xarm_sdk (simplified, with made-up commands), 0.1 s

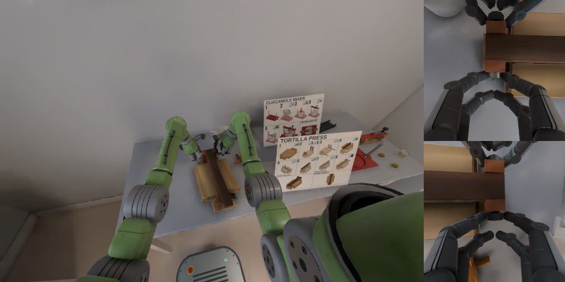R 601 -173 93, 13 32 -94, 98 8 17, 28, tips 18 -21 146, 18 23 147, -18 10 143, -18 -9 143. L 591 -44 92, 3 -31 -95, -100 -9 0, 17, tips 18 16 146, 18 -17 146, -18 -5 142, -18 5 142. Base. Camera 114 -18 730, 66 -15 -74, -22 -98 0
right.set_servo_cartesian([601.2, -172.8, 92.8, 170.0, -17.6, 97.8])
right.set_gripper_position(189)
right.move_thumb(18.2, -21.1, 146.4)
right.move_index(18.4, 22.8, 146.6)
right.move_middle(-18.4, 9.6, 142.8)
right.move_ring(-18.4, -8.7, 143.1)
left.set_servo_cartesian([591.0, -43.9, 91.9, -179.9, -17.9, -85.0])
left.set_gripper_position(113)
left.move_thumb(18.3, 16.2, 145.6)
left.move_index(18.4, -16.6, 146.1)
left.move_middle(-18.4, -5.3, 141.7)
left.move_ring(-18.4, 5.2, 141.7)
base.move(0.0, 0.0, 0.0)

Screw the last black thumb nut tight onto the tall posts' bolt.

right.set_servo_cartesian([600.8, -172.9, 92.6, 148.6, -15.8, 104.0])
right.set_gripper_position(248)
right.move_thumb(18.2, -25.1, 146.4)
right.move_index(18.4, 27.7, 146.6)
right.move_middle(-18.4, 22.6, 145.8)
right.move_ring(-18.4, -22.7, 146.1)
left.set_servo_cartesian([590.3, -44.0, 93.0, -179.9, -17.9, -84.9])
left.set_gripper_position(12)
left.move_thumb(18.7, -3.7, 136.6)
left.move_index(17.4, 14.0, 130.9)
left.move_middle(-18.4, 10.2, 133.1)
left.move_ring(-18.4, -9.8, 133.7)
